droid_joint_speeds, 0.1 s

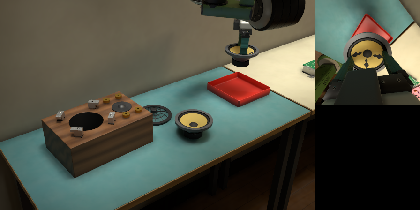R joints 48 83 102 58 -90 -76 -117, 428 -596 1019, -1 0 -100, 19 -98 -1, 87. Torso joints 576. Base. Camera 330 967 1650, 25 -82 -51, -96 -29 0

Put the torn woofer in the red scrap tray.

[0.17, -0.36, 0.03, -0.42, 0.18, 0.24, 0.17, 0.00, 0.011, 0.000, 0.000, 0.00]
